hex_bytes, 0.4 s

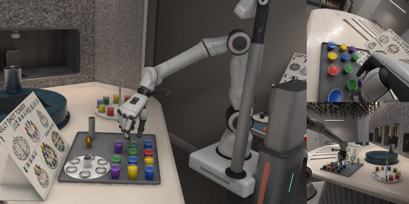R -50 633 1328, 0 100 0, -62 0 -78, 30, tips 21 31 176, 21 102 178, 9 61 105, -14 57 94, -30 56 84. Camera 719, 2 33 94, 100 -6 0

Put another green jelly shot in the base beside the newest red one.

7F77FE8D4800800800C90800800800800800800800800800800800800800800800
